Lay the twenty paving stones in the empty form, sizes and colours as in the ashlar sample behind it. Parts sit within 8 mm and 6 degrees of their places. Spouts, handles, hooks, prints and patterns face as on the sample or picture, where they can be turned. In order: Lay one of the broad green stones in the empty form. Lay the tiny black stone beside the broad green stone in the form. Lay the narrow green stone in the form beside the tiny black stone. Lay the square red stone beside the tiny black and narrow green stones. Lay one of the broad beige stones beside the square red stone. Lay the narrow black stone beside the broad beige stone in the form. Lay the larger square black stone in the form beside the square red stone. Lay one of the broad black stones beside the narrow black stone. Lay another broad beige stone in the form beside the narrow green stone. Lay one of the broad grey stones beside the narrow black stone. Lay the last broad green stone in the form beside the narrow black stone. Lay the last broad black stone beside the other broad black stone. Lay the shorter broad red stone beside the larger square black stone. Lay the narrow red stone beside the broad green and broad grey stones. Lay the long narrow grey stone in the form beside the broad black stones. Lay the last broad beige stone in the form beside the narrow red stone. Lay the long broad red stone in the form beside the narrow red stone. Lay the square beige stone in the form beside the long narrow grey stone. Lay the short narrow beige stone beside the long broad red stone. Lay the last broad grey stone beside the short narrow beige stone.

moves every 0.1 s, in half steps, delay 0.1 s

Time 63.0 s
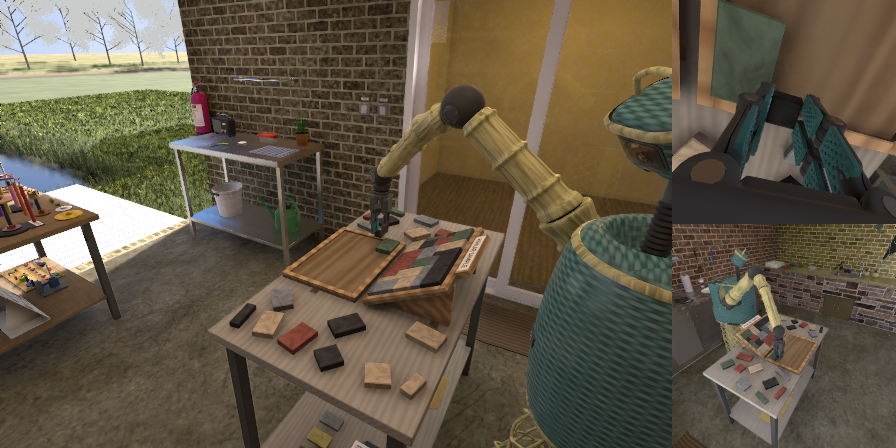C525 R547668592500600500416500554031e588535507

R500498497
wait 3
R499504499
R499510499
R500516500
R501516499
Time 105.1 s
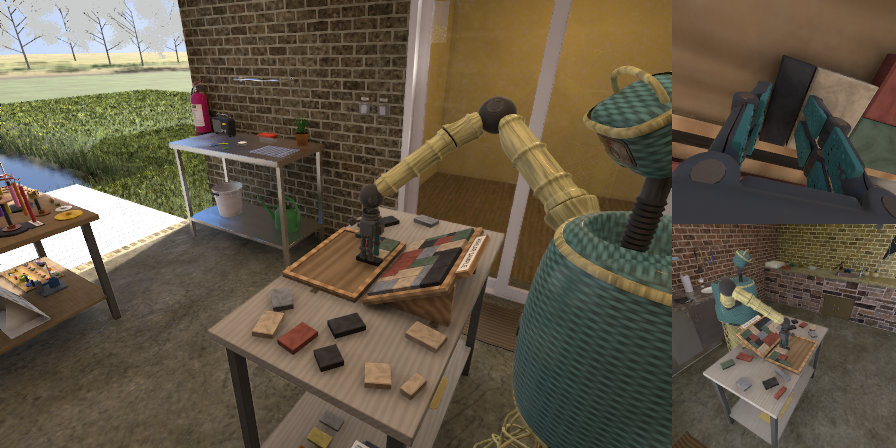C525 R533674553500600500554500584034e632548551

hold
R500492500
R500484497500500500540
R497476489500502500540
R492474476500506500540
R482480454500510500500
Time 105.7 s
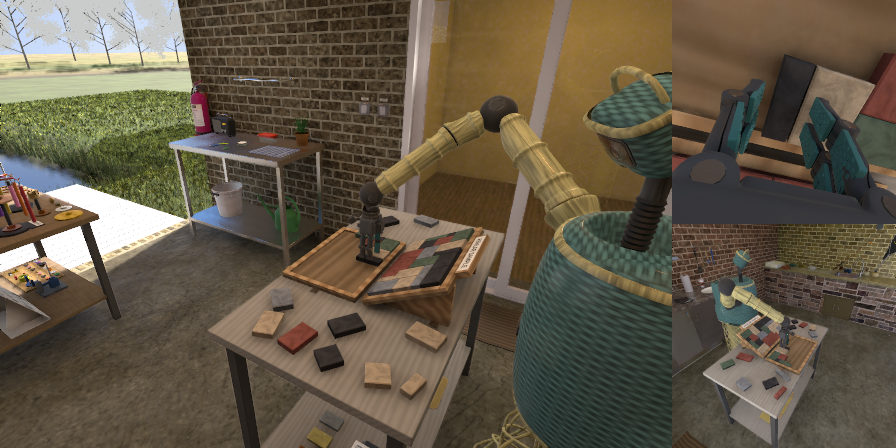C525 R533671553500600500555500584062e633546550

R472490432501514499500
R465496416501514499500
R462498404500514500500e447478461
R461498403500514500500
R461498403500514500500
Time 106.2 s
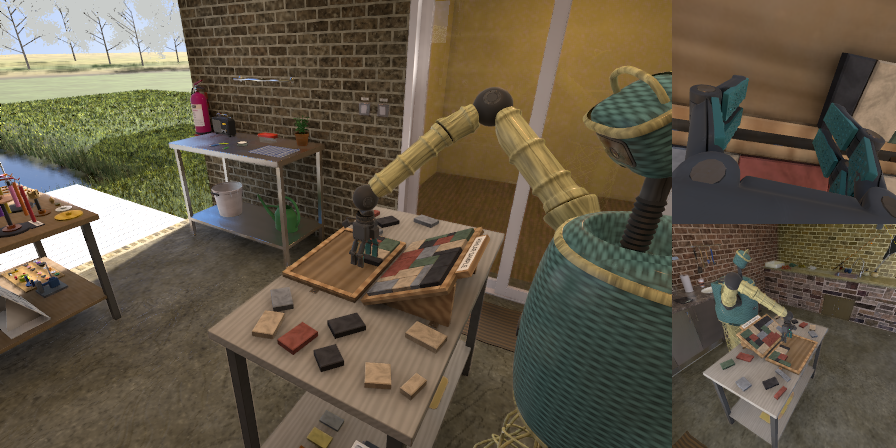C525 R526668534500600500564500577080e622540541

R462500402499516501500
R462500402499516501500
R462498402499514501500
R463500403500514500500
R462500402500514500500
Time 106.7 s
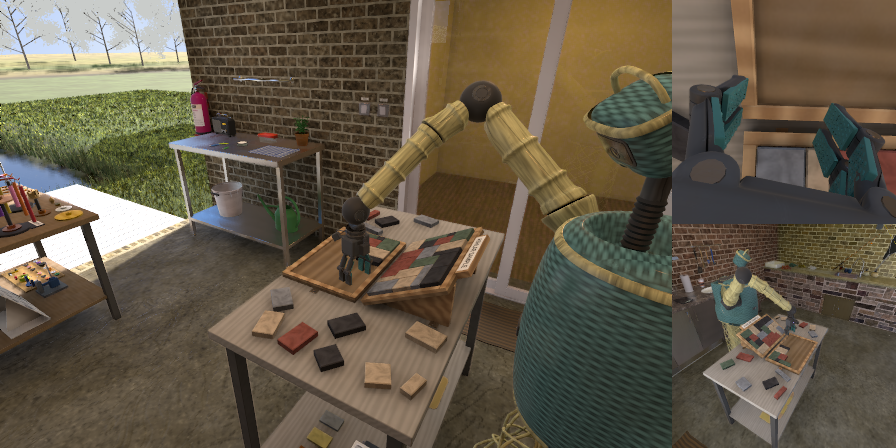C525 R515668507500600500575500567080e606534525

R462498402500514500500
R465498401497514500500
R465500401499514501500
R465500401499516501500
R466500400500514500500
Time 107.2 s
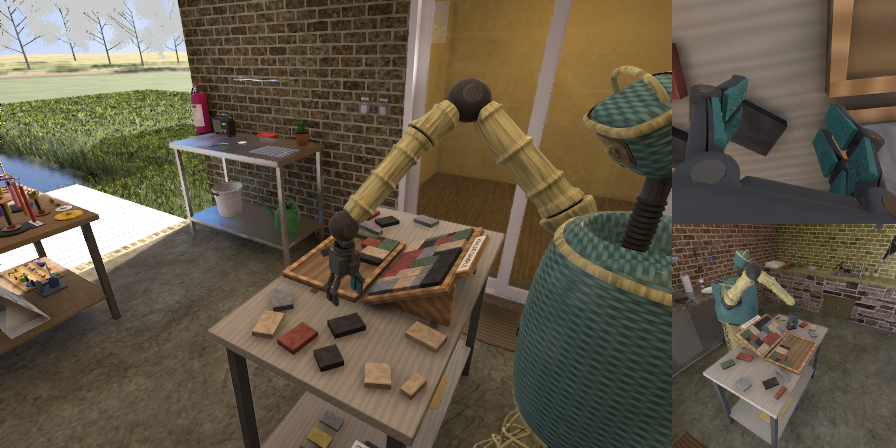C525 R506668480500600500583500556080e591531507

R467500401500514500500
R467502401499514501500
R472508400499514501500
R473514401500514500500
R478518411500514500500
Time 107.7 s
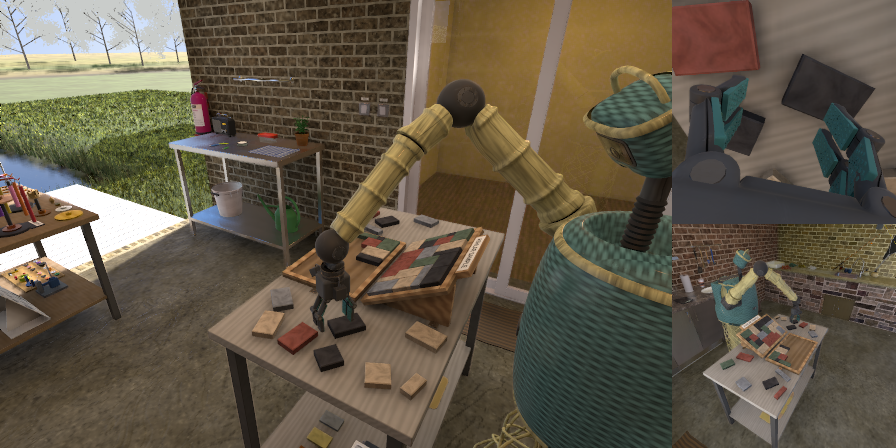C525 R497669452500600500590500543080e579530486

R487520421499514501500
R493516445499512501500
R500510467499508501500
R502506486
hold
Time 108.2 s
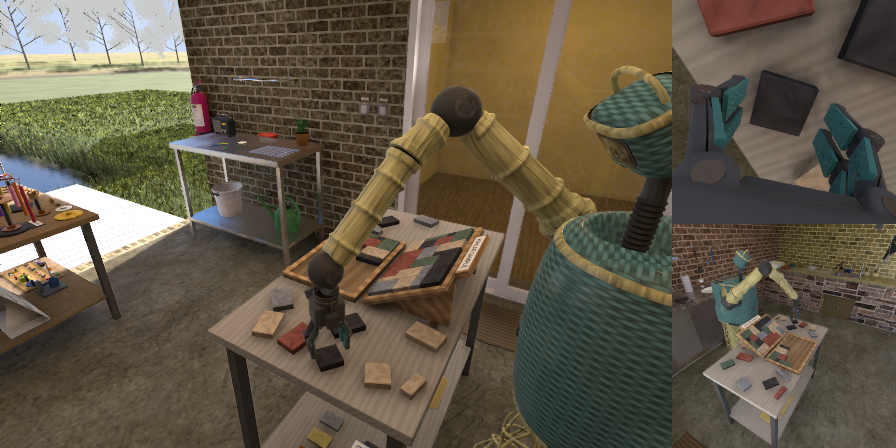C525 R494673434500600500594500533080e572532471

hold
R500508500
R499518499
R499522499
R500520500
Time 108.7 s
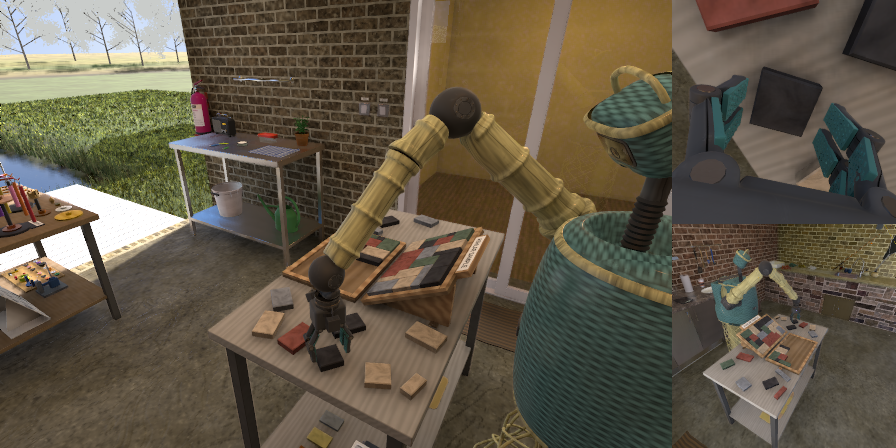C525 R494676433499600500595501533080e571533470

R501514499
R501510499
hold
hold
R500498500500500500475
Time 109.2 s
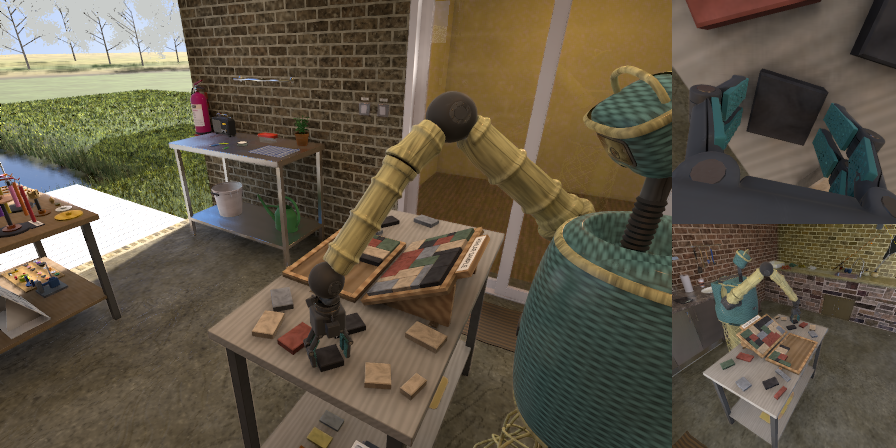C525 R494679433499600500595500533080e569535469

hold
R500500500
hold
hold
hold
R500484500
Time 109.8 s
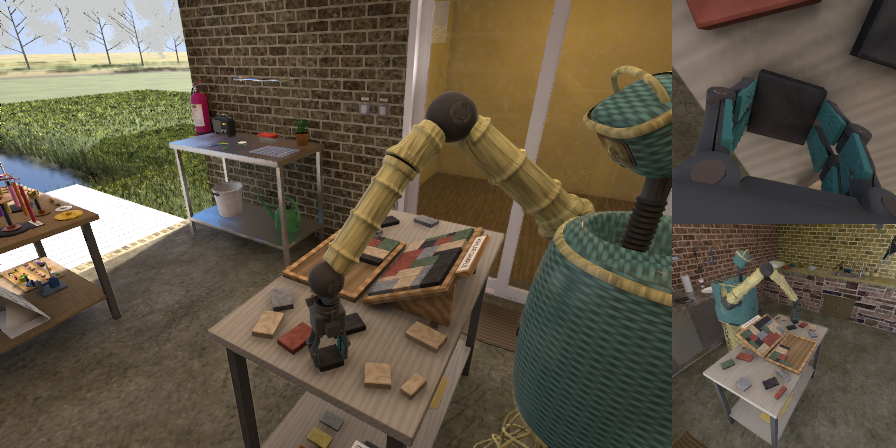C525 R494679433500600500595500533065e569535470

R500464500
R503442508500504500500
R504430520500506500500
R506444538499508499500
R510470555500510497500
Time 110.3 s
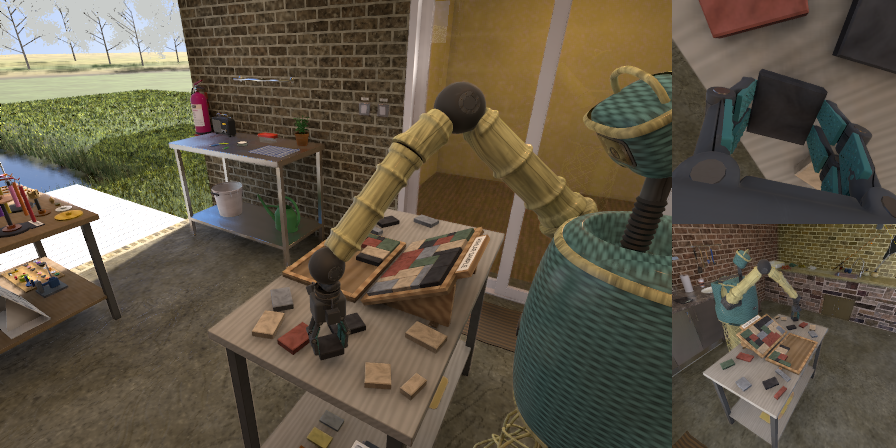C525 R494668435499600500595501530065e575529472

R514490569500512500500
R516496576500512500500
R517496580500512500500
R516498581501514499500
R514500580501514499500
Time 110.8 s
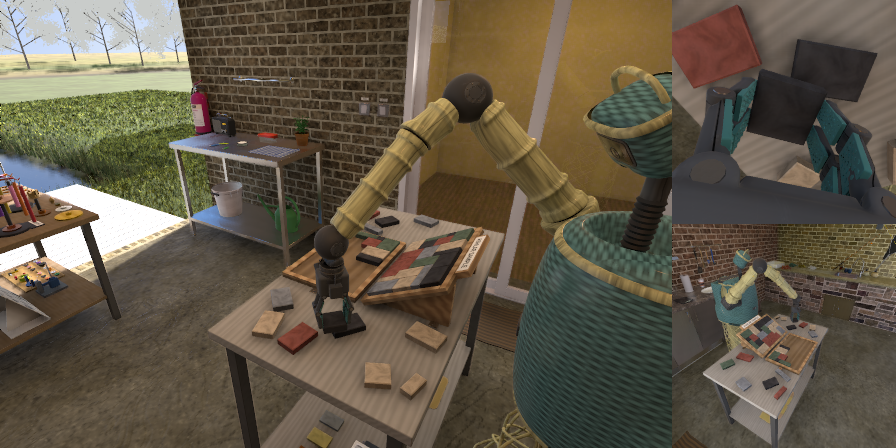C525 R498664454500600499598500520065e582526483

R516498578501512501500
R516498578501512501500
R517498580500512500500
R514500580501512499500
R516498578501512499500
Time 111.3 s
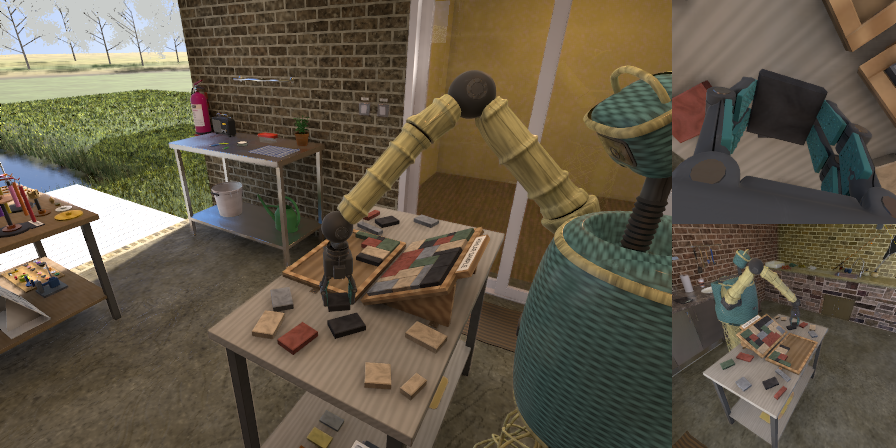C525 R502664476500600500600500508065e588526494

R516498578500512500500
R517498580500512500500
R517498580500512500500
R516498578503514500500
R514498577503512500500
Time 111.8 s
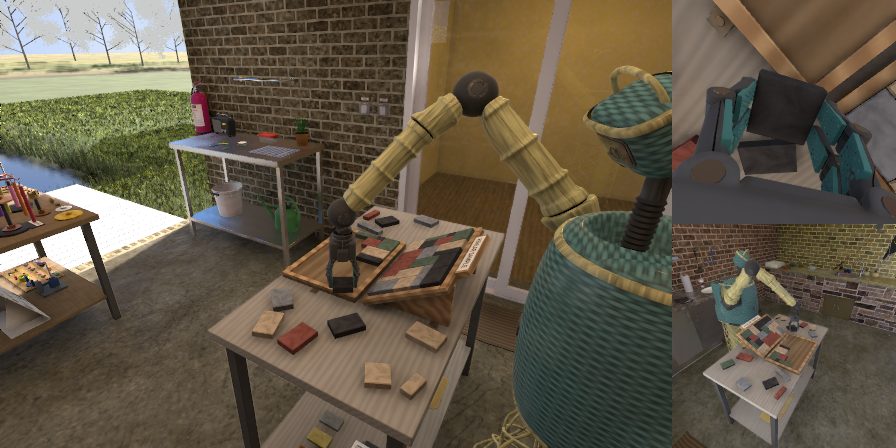C525 R506665498500600499600500496065e595527506

R516498578500512500500
R516498581500512500500
R516498581500512500500
R516498578500512500500
R514498577503512500500
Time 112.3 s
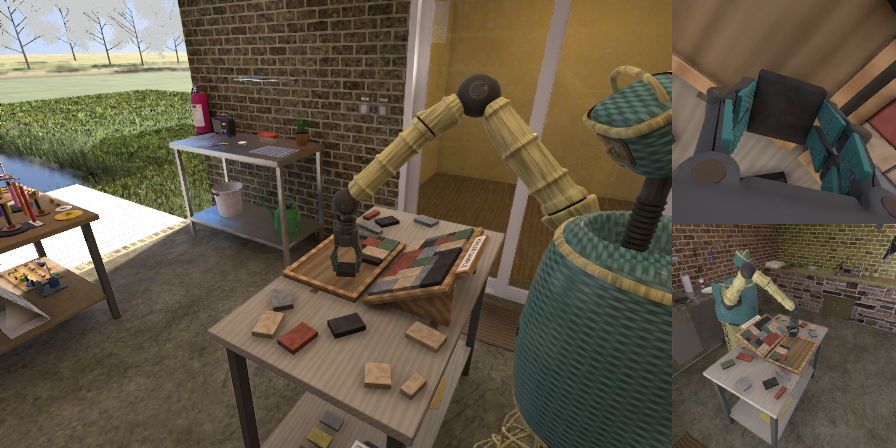C525 R510665521500600499599500484065e601529516

R516498578503514500500
R516496578500514500500
R516498578500512500500
R514498580500512500500
R516500578501512499500
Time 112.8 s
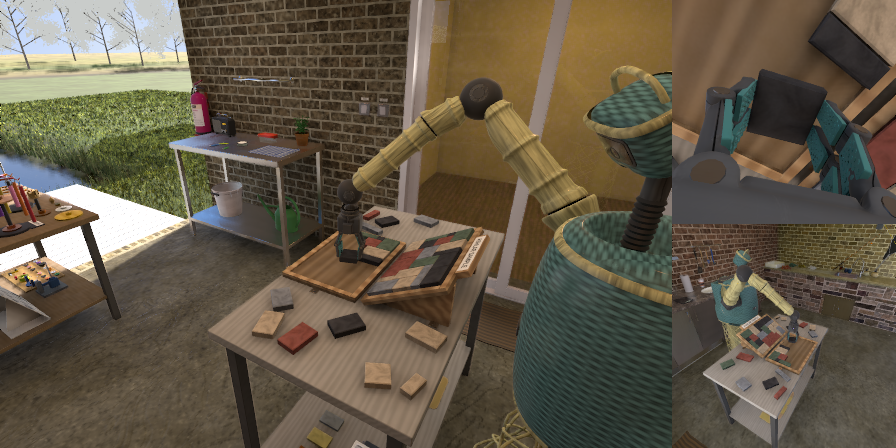C525 R514664543500600499596500472065e607532524

R516498578501512501500
R516496578501512501500
R517496580500512500500
R516500578501512499500
R514502580503514500500
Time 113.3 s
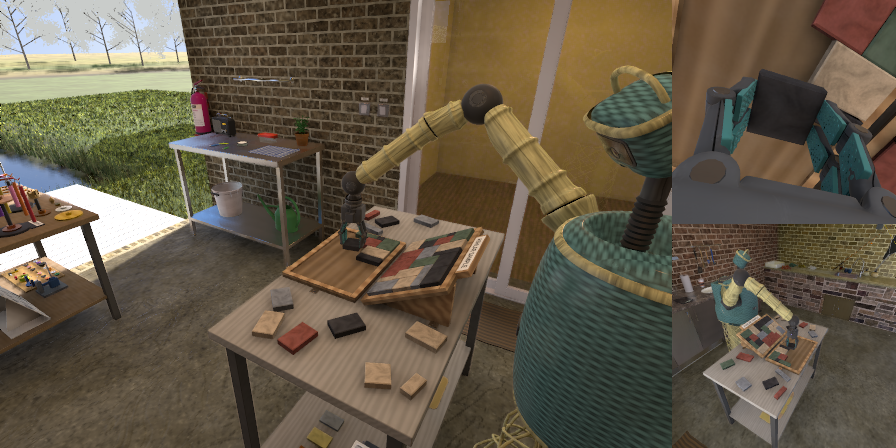C525 R518664565500600499592500461065e611537533

R514504577501512501500
R514506577501512501500
R515512573500512500500
R513514560500512500500
R508510539503510500500
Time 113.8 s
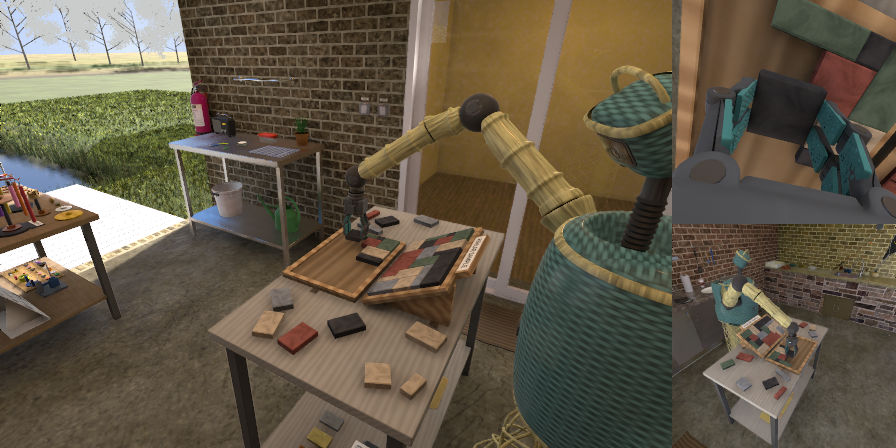C525 R522667586500600499587500450065e613545540

R504504522503506500500
R500498508
hold
hold
R499502499
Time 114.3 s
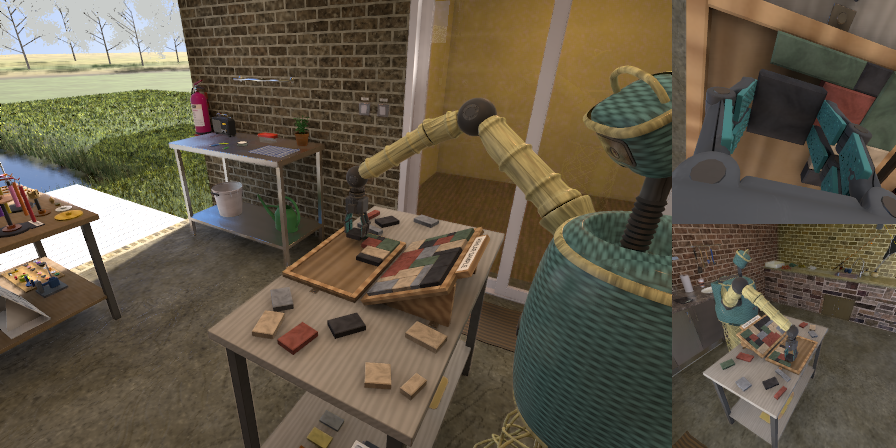C525 R523669593500600500584500446065e612548542

R499508499
R499514499
R501516499
R508514500
R514512502
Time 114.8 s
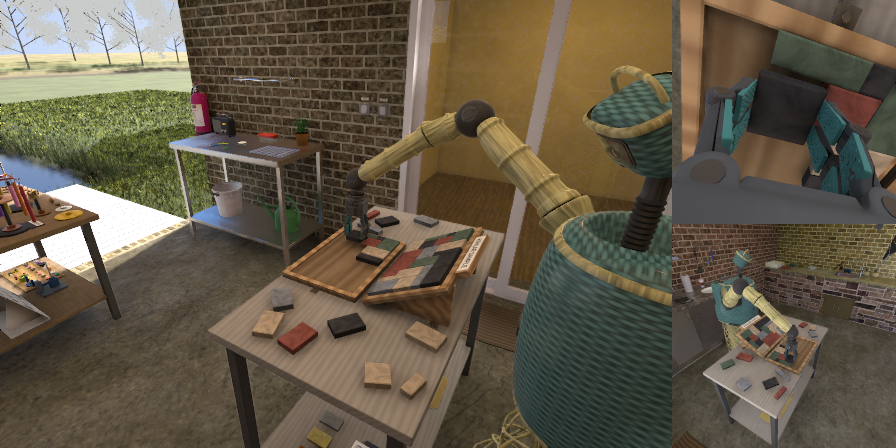C525 R523672593500600500584500446065e611549543

R511508502
R504506501
R500504500500500500500
R499502499500500500510
R499500499500500500503
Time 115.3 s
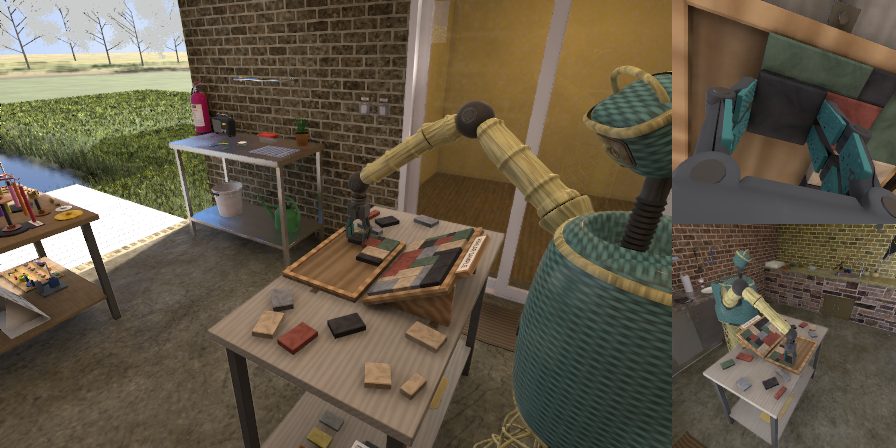C525 R525675593500600500584500446065e612550544

hold
hold
hold
hold
hold
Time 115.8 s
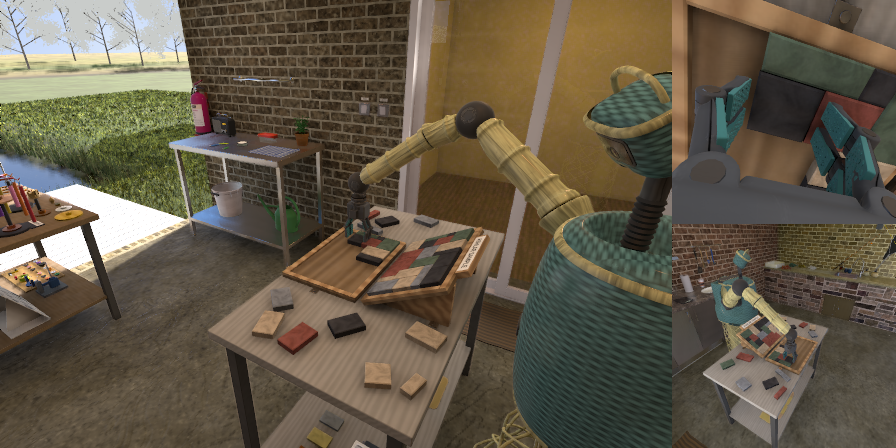C525 R525675593500600500584500446075e612550544

hold
hold
R500490500
R501482501500500500511
R506472508500504500500
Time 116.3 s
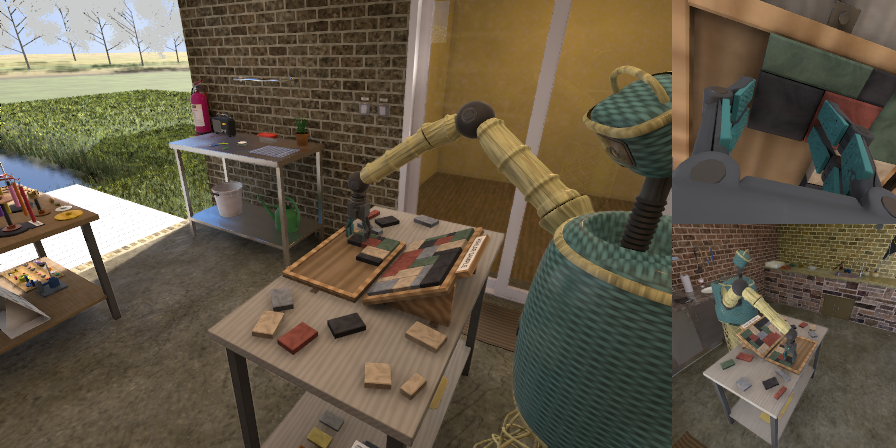C525 R525674593500600500584500446068e612550544

R514470518500508500500
R527478532500514500500
R541488550500520500500
R551496567500522500500
R555500573500522500500
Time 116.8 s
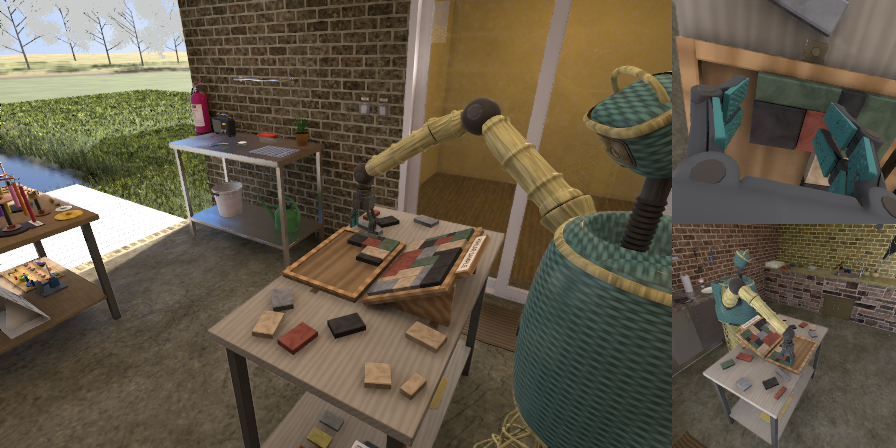C525 R532668603500600500577500436079e617548545

R558500576500522500500
R559498575500522500500
R559498575501522499500
R558502576501522499500
R557508575500522500500
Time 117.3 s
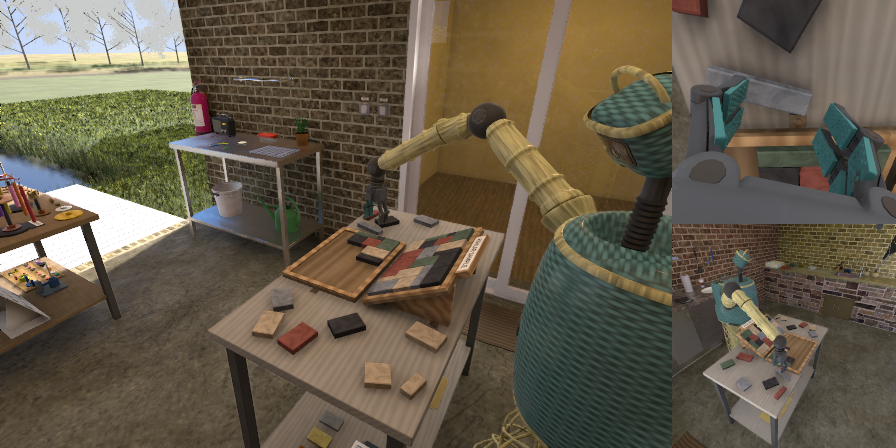C525 R548668624500600500561500421079e625552552

R558516573500522500500
R553520566501522499500
R543520557501522499500
R531514541503516500500
R520508523501510501500
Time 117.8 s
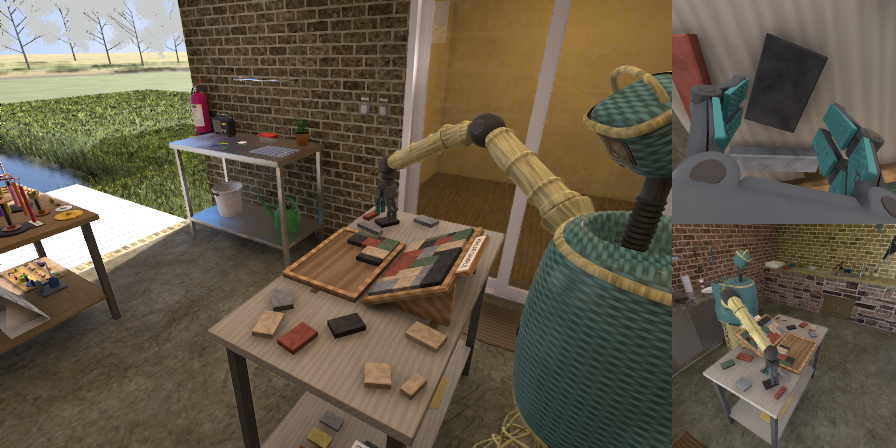C525 R562673642500600499544499410079e629561558

R509502508500506500500
hold
hold
R499498499
R499500499
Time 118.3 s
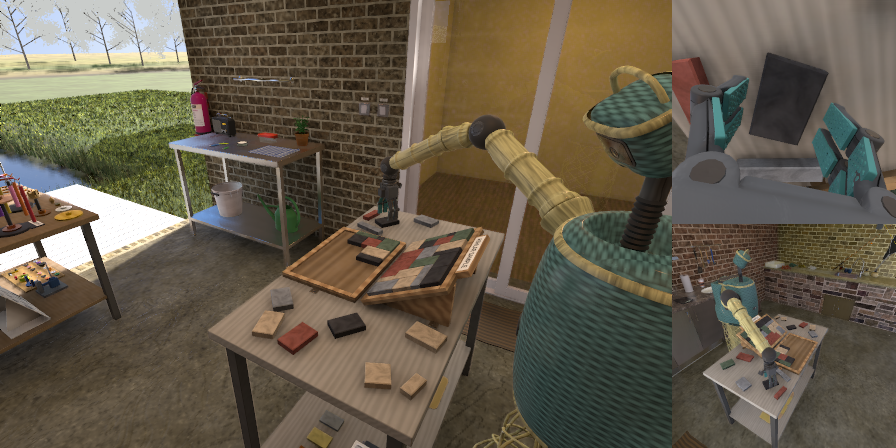C525 R564674645500600499540499409079e630563559

R498508496
R498518496
R500522497
R499522499
R499514499
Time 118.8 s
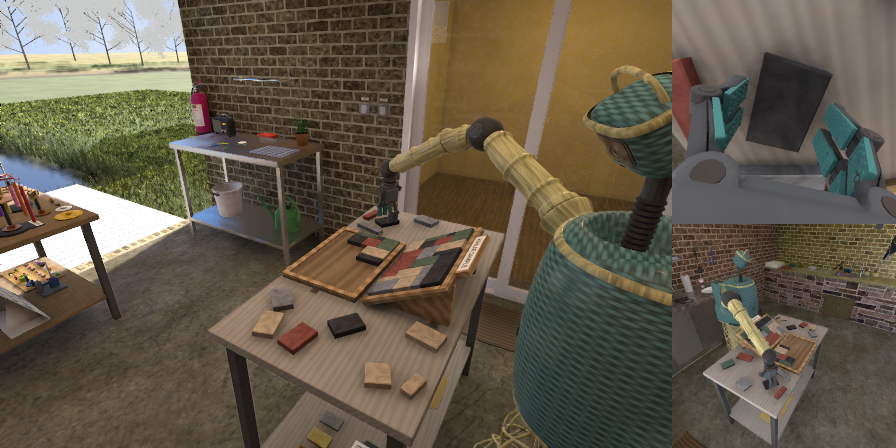C525 R563678644500600499540499409079e629565560

R500508497
hold
hold
R500498500500498500476
hold
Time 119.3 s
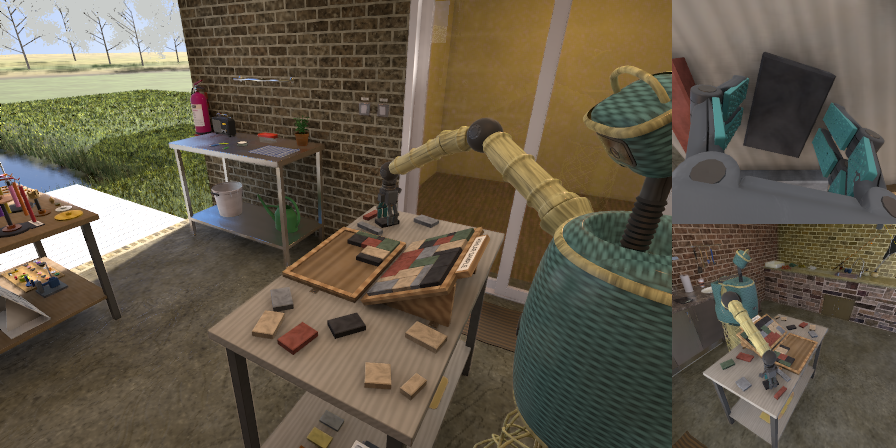C525 R563680644500600499541499409079e629566560

hold
hold
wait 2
R500482497
R498462496
R495438490
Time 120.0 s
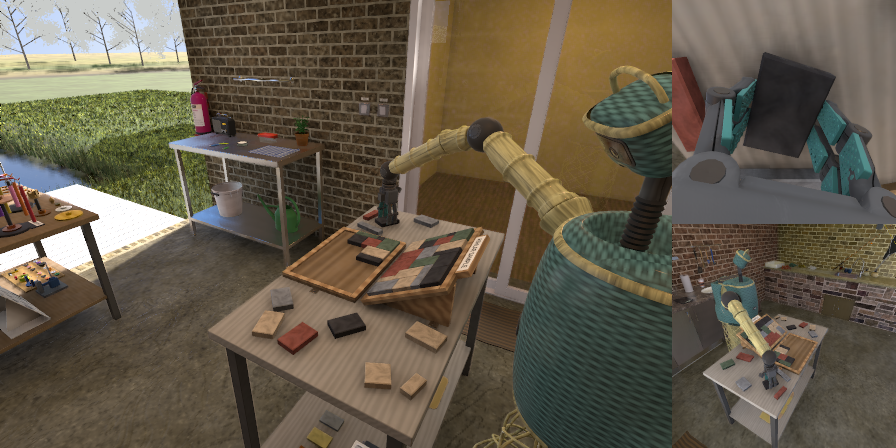C525 R563678644500600499541499409065e629565560

R493426481503496500500e517458483
R487440464503492500500e513456482
R481466446500490500500
R477486436499490499500
R473494428499490499500
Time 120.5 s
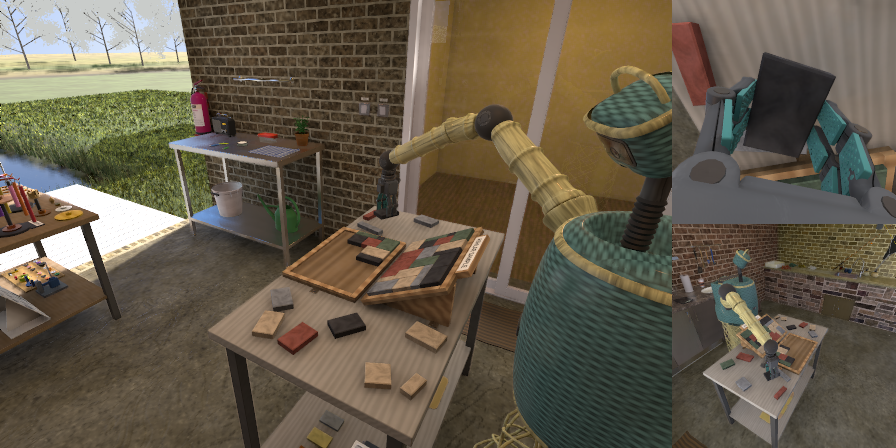C525 R560665635500600500547500412065e632554555

R474496424500488500500
R473496422499488501500
R474496424499490501500
R473496425500490500500
R472496424499490499500
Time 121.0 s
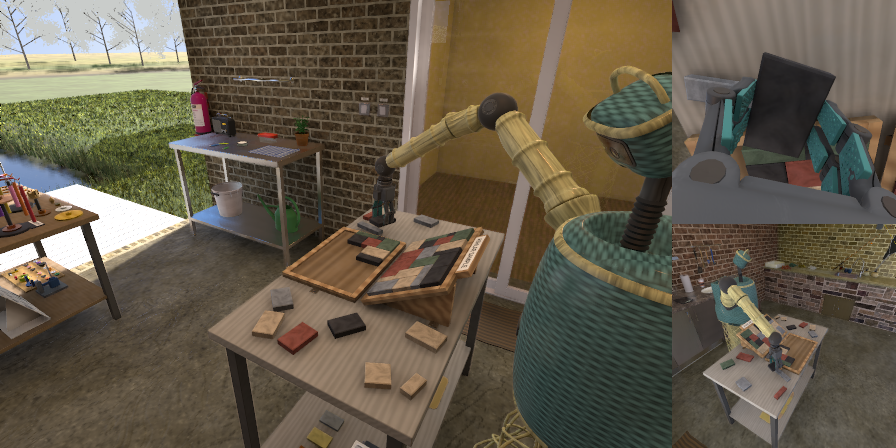C525 R553666615499600500555501417065e631545549

R472494424499488499500
R473496425500488500500
R476498425500490500500
R474496424500490500500
R473496422499490501500
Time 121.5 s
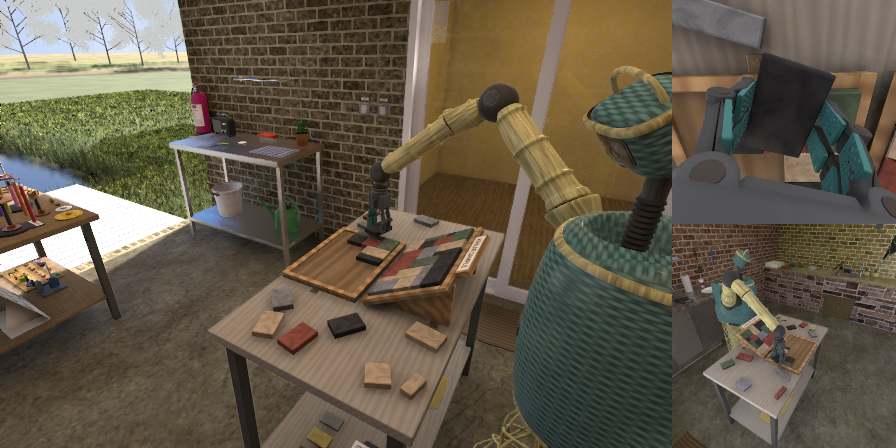C525 R546666594500600500564500423065e627537541

R473496422497488500500
R475496426499488499500
R475496426500490500500
R472496424500490500500
R473496425500490500500
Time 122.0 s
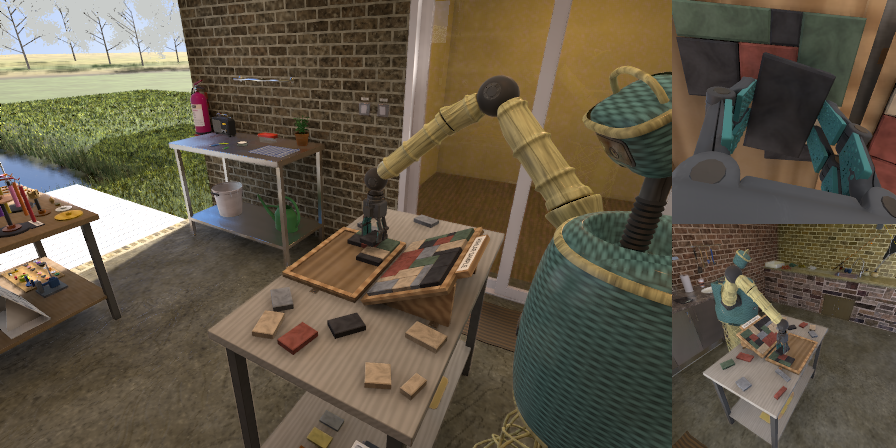C525 R539665573500600500571500430065e623531533

R473498425500488500500
R475498426500488500500
R476498425500490500500
R473500425499490501500
R473506428499488501500
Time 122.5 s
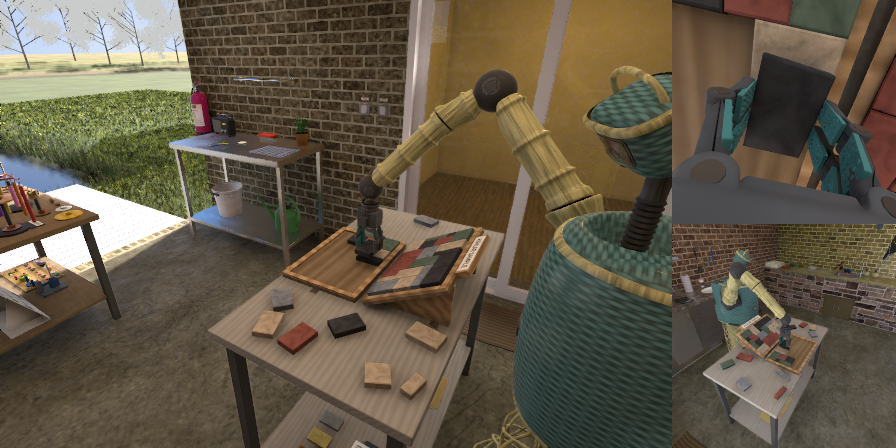C525 R532666553500600501578500438065e616527525

R476512433499488499500
R481514443499490499500
R485510457500492500500
R493504475
R497500489499498501500
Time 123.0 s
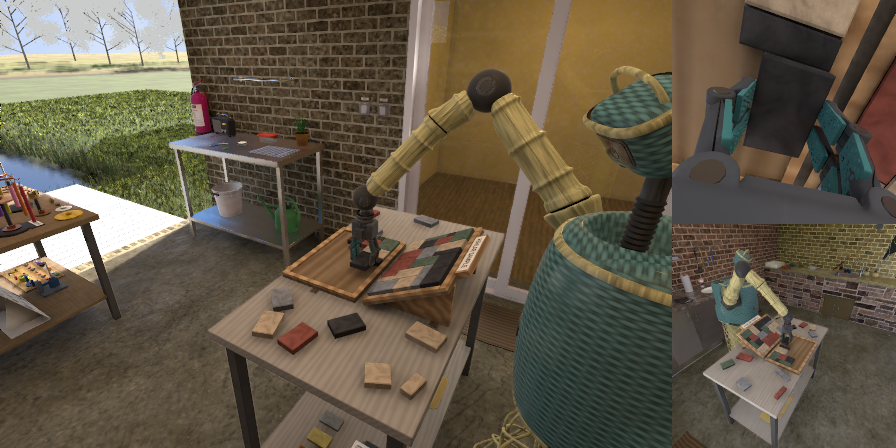C525 R526669538500600500584500445065e609526519

hold
hold
hold
R501504499
R501512499
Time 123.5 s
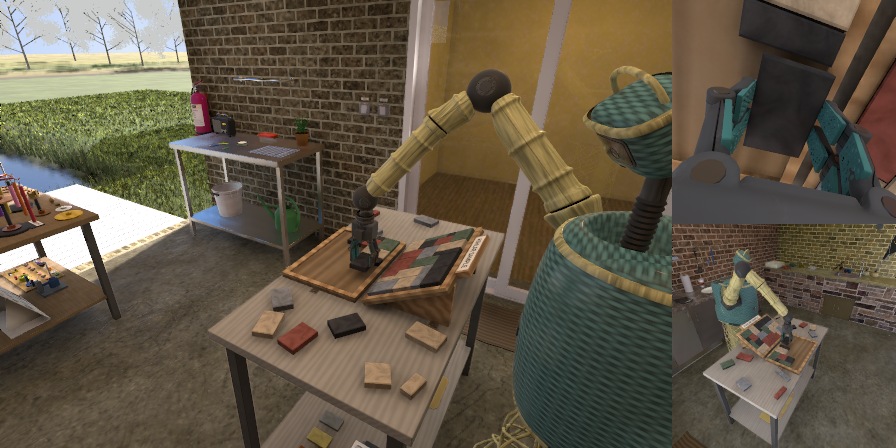C525 R526669537499600500584500446065e609526519

R501518499
R501518499
R503516500
R504516501
R506514503
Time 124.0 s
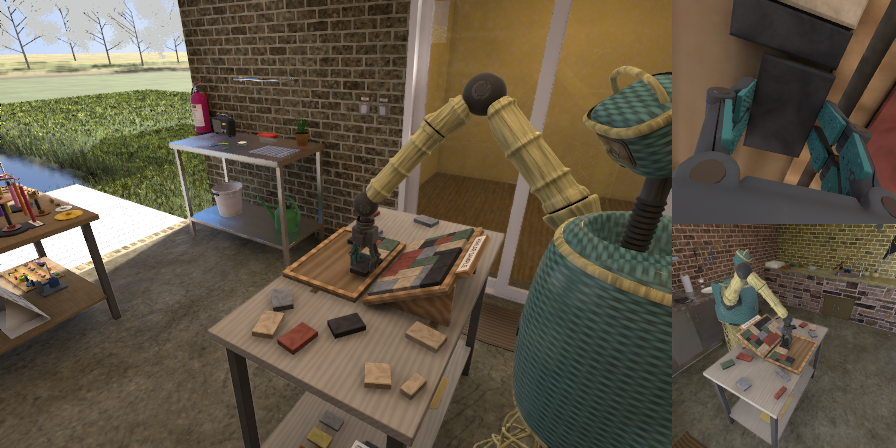C525 R527675537500600500584500446065e607528520

R509508502
R507502501
R503502500501500499510
hold
R500500497500500500500
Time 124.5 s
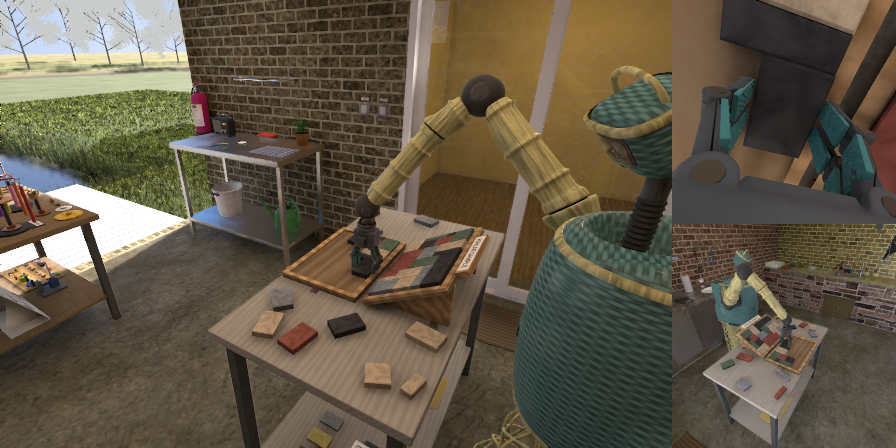C525 R528677538500600500584500446075e606529520

hold
hold
hold
R500488500
R499476499500500500504
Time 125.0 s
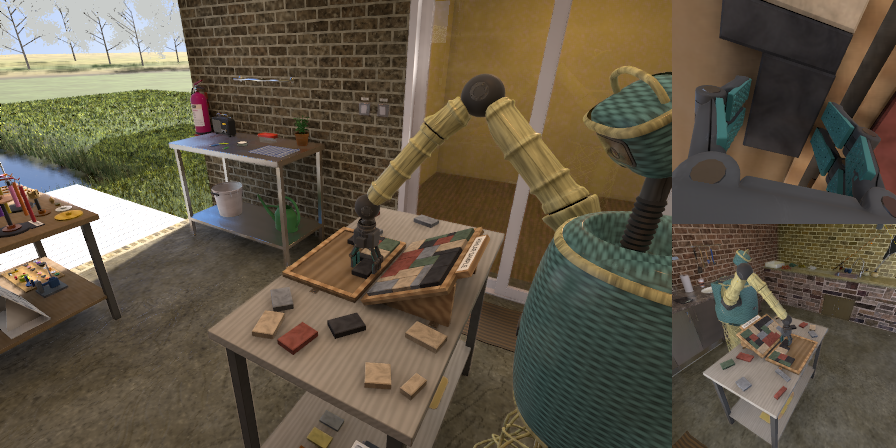C525 R528677537500600500584500446075e606529520

R491464492500498500500
R481460483500496500500
R463470467500494500500
R443484452500492500500
R430496440500492500500
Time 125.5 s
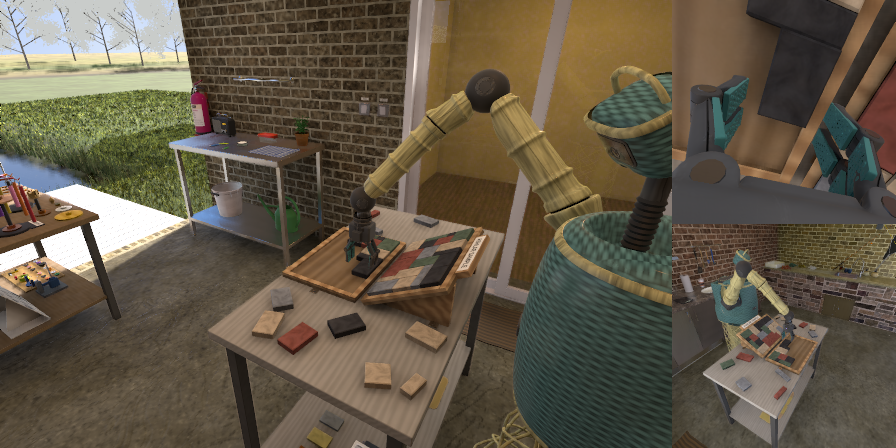C525 R522668532499600500586500449079e607526517

R423500434500492500500
R420498431500492500500
R420498431500492500500
R420500431500492500500
R420502431500490500500
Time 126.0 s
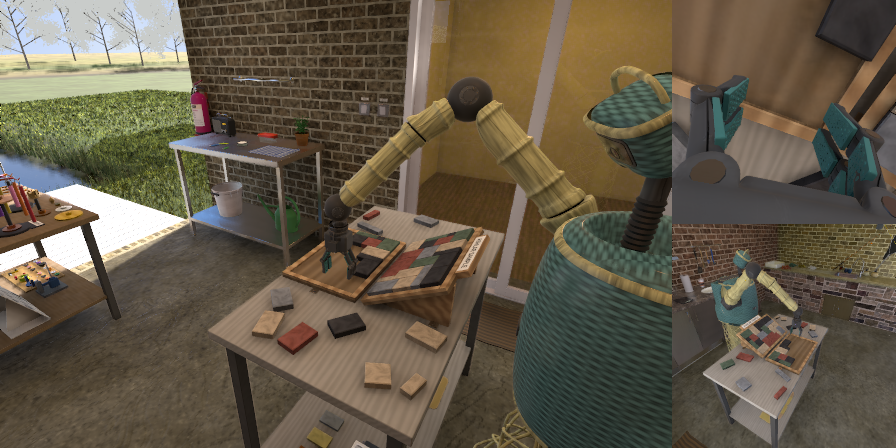C525 R501668514500600500590500456079e592530507

R420500431499490501500
R420500431499492501500
R420498431500492503500
R420500431501492501500
R418500430500492500500
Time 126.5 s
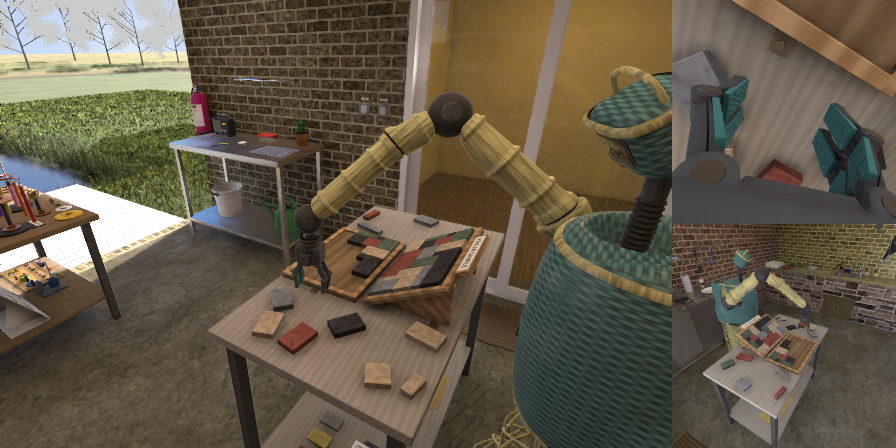C525 R479668494500600500593500464079e577538497

R420504431499490501500
R421508432500490503500
R421514432500492503500
R428520436499492501500
R439522448500492500500
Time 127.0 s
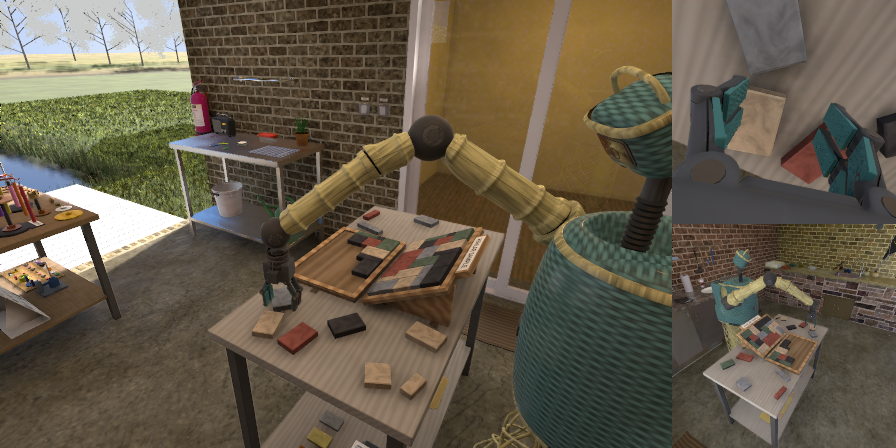C525 R457670475500600500596500471079e562551484

R457518464501494501500
R475510477500496503500
R490504491
hold
R500500500
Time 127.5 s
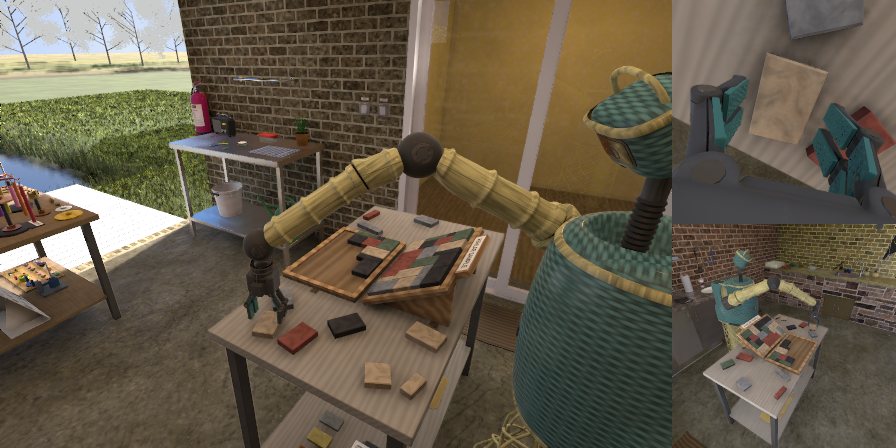C525 R449674468500600500597500475079e554560478

hold
hold
R500508500
R501518499
R501522499
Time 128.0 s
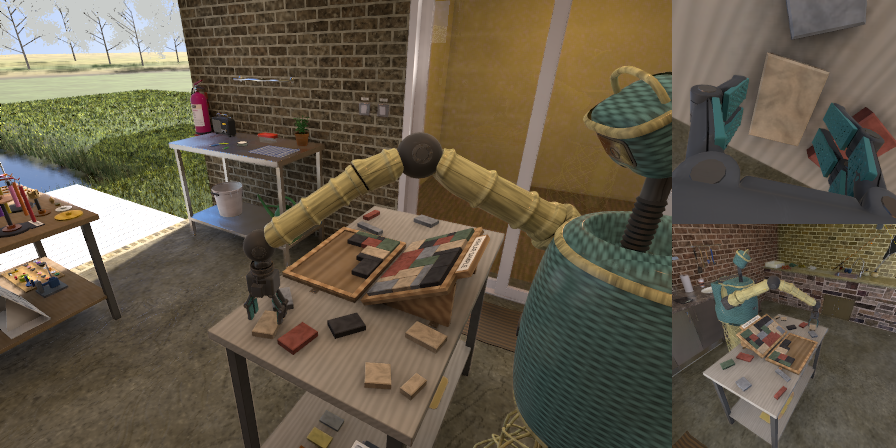C525 R448675468500600500597500475079e554560478

R501520499
R500514500
R500510500
hold
hold
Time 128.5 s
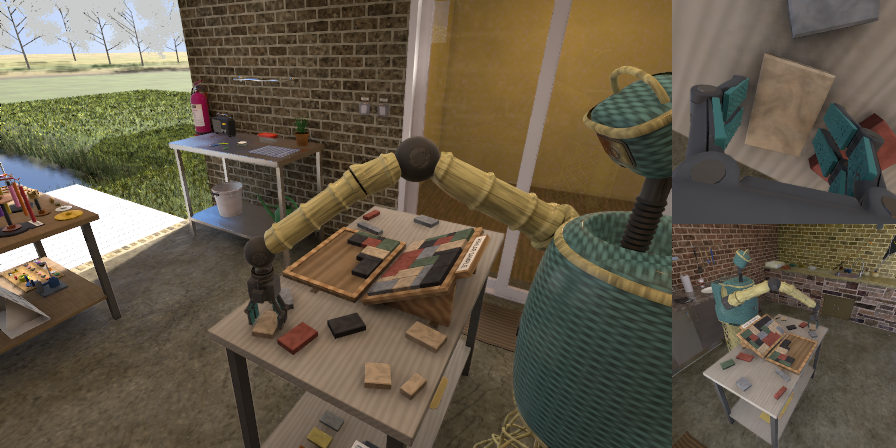C525 R449679468500600500597500475079e553562478

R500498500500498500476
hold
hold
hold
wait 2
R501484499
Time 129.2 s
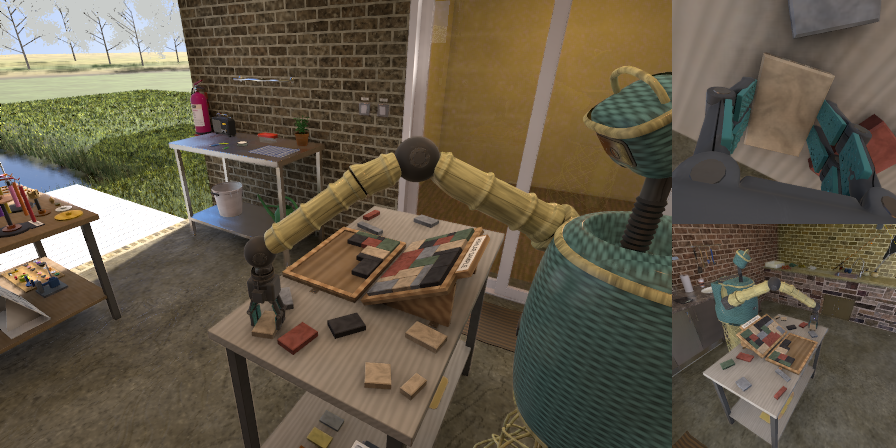C525 R449679468500600500597500476065e553563478

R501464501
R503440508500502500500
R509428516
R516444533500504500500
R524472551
